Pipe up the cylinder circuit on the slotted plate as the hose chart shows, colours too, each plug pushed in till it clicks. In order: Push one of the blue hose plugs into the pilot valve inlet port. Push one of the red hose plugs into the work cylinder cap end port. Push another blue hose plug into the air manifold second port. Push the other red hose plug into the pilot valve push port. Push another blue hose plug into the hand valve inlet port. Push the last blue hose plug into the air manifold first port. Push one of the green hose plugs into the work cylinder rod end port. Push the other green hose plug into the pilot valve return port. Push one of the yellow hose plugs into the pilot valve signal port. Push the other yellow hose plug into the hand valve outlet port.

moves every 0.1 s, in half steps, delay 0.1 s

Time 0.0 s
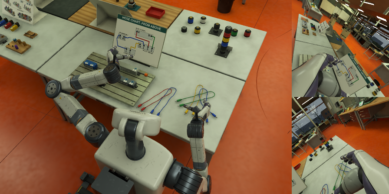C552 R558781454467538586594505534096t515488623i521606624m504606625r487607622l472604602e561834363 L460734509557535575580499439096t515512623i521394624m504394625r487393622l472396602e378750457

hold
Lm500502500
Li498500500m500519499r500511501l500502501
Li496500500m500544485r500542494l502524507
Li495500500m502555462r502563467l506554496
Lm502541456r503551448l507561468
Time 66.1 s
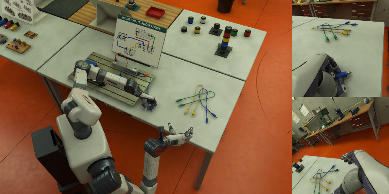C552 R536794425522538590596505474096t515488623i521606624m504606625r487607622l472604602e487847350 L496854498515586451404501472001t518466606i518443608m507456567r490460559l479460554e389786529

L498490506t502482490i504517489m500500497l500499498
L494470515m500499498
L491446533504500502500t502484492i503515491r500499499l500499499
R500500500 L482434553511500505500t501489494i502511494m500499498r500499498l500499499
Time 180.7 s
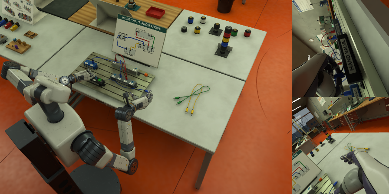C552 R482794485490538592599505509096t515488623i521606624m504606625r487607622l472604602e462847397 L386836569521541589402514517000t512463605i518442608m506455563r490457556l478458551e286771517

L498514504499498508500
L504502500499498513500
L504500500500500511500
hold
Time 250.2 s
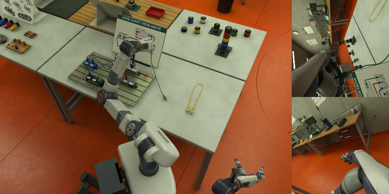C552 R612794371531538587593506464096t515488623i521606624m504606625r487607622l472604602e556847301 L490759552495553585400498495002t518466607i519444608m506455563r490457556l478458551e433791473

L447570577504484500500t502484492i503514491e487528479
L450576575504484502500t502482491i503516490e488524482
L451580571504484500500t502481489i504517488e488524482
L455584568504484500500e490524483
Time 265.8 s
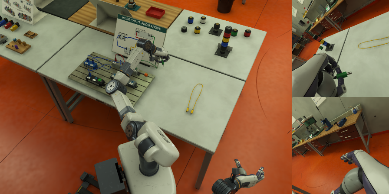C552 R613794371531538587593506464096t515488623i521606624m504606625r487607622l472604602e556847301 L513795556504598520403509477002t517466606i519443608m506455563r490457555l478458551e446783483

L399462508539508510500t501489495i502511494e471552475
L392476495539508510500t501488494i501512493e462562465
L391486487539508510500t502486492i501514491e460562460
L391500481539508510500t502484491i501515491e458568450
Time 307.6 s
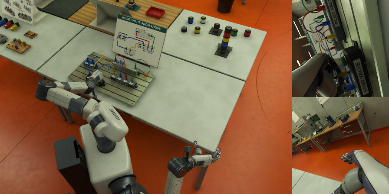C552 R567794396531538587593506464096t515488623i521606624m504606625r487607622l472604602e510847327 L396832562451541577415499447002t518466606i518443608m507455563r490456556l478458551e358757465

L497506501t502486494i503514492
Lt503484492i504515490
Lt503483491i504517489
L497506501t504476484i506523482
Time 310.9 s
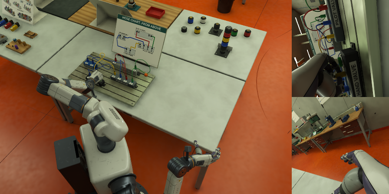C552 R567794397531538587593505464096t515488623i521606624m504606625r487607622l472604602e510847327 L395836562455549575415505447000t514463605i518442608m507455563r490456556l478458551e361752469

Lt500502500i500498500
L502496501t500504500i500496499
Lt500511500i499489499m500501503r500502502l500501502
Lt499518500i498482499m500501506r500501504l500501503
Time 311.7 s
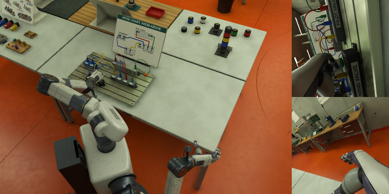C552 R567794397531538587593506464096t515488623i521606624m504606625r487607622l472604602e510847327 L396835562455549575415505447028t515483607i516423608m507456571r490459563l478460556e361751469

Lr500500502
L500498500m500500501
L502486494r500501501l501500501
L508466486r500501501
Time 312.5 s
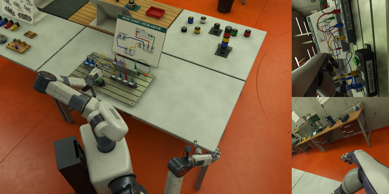C552 R567794397532538587593506464096t515488623i521606624m504606625r487607622l472604602e510847327 L397820556455549575416505447028t516483607i516423608m506456574r490460566l479461559e363737462

L494450478e568394508
L492456482e603380534
L494454482502498501500e635378549
L491456479e660394559
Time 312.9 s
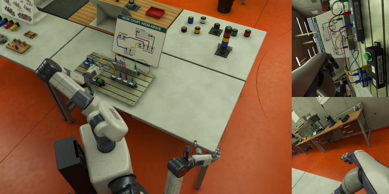C552 R567794397532538587593505464096t515488623i521606624m504606625r487607622l472604602e510847327 L396810552455549575416505446028t516483607i516423608m506456574r490460566l479461559e381715467

L489460474500500500500e673418563
L485462472e675446563
L485462472e670474561
L478458465e660498559
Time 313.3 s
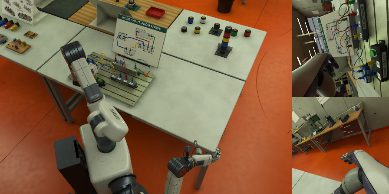C552 R567794397532538587593505464096t515488623i521606624m504606625r487607622l472604602e510847327 L394803546456549575415505447028t516483607i516423608m506456574r490460566l479461559e415702478

L466450445e637512550
L458448433e603520540
L457458431e561528536
L462472441e534532538
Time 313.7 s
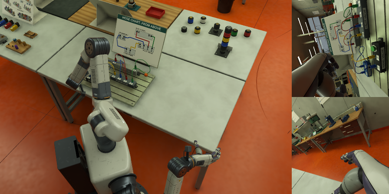C552 R567794397532538587593506464096t515488623i521606624m504606625r487607622l472604602e510847327 L387793535456549575415505447028t516483607i516423608m506456574r490460566l479461559e437706487

L470484457e517534537
L479492472e508528527
Le503516514
hold
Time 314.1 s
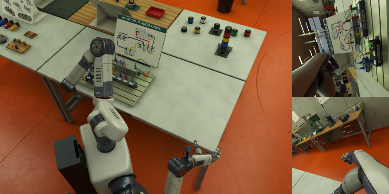C552 R567794397531538587593506464096t515488623i521606624m504606625r487607622l472604602e510847327 L383791528455549575416505447028t516483607i516423608m506456574r490460566l479461559e439711492

L498498499
hold
hold
hold
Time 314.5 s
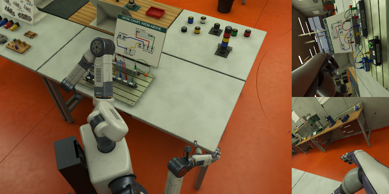C552 R567794397531538587593506464096t515488623i521606624m504606625r487607622l472604602e510847327 L383791528455549575416505447028t516483607i516423608m506456574r490460566l479461559e439711492

hold
hold
hold
hold
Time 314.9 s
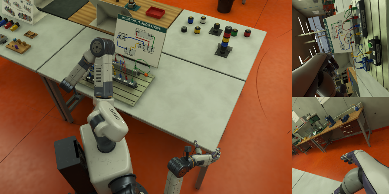C552 R567794397531538587593506464096t515488623i521606624m504606625r487607622l472604602e510847327 L383791528455549575416505447028t516483607i516423608m506456574r490460566l479461559e439711492

done
